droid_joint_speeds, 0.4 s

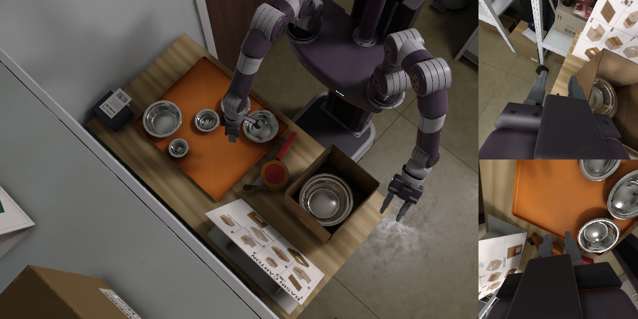R joints -9 27 25 90 1 27 64, 507 -117 1028, 18 3 -98, -81 -57 -16, 28. L joints 59 -6 55 105 -69 -35 33, 369 468 1095, 74 19 -65, 26 -97 1, 45. Torso joints 809. Base. Camera 853 399 2649, -17 -26 -95, -69 72 -7

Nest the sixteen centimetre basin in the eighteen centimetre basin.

[0.47, 0.26, -0.03, -0.26, 0.00, -0.07, -0.65, 0.71, 0.00, 0.00, 0.00, 0.00, 0.00, 0.00, 0.00, 0.53, 0.000, 0.000, 0.000, 0.000]
